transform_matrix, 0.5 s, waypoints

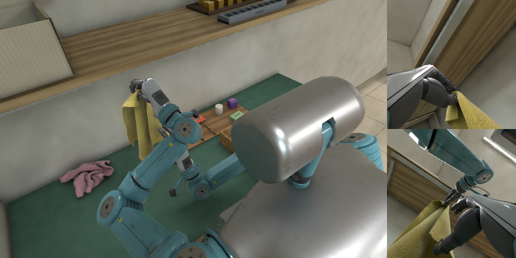R 529 90 237, 93 20 31, -30 -6 95, 90, tips 15 -6 124, 21 99 125, 4 99 125. L 586 116 413, 91 26 -31, -30 -9 -95, 0, tips 14 -36 125, 25 -49 125, 4 -50 126. Base. Camera -37 298 794, 64 -38 -66, -55 -83 -6
right matrix: -0.212 -0.299 0.930 0.529 0.977 -0.062 0.203 0.090 -0.003 0.952 0.306 0.237; gripper: 0.090; thumb: 0.015 -0.006 0.124; index: 0.021 0.099 0.125; middle: 0.004 0.099 0.125
left matrix: 0.275 -0.299 0.914 0.586 -0.961 -0.086 0.261 0.116 0.001 -0.950 -0.311 0.413; gripper: 0.000; thumb: 0.014 -0.036 0.125; index: 0.025 -0.049 0.125; middle: 0.004 -0.050 0.126
base: 0.000 0.000 0.000

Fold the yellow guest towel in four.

right matrix: -0.212 -0.300 0.930 0.551 0.977 -0.063 0.202 0.092 -0.002 0.952 0.307 0.247; gripper: 0.084; thumb: 0.015 -0.004 0.124; index: 0.021 0.097 0.125; middle: 0.005 0.097 0.125
left thumb: 0.017 -0.060 0.117; index: 0.019 -0.035 0.119; middle: 0.004 -0.042 0.122
